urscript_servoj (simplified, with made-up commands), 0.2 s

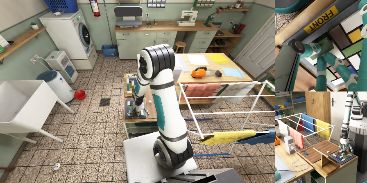R joints -9 33 130 -1 17 22, 436 59 57, 0 -1 -100, 98 -20 0, 11, tips 0 -15 146, 90 -30 145, 7 11 145, -7 11 145, -90 -30 145. Torso joints 804. Base. Camera 16 170 885, 61 -15 -78, -24 -97 0
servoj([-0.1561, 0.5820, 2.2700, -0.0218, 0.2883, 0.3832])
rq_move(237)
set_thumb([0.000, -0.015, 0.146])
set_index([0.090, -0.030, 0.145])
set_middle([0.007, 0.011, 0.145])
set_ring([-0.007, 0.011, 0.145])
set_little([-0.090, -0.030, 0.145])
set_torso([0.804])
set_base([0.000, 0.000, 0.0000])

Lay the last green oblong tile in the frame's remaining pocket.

servoj([-0.1554, 0.5943, 2.2680, 0.0134, 0.2821, 0.3417])
rq_move(255)
set_thumb([0.000, -0.004, 0.140])
set_index([0.089, -0.030, 0.145])
set_middle([0.003, 0.004, 0.141])
set_ring([-0.002, 0.003, 0.140])
set_base([0.000, 0.000, 0.0001])
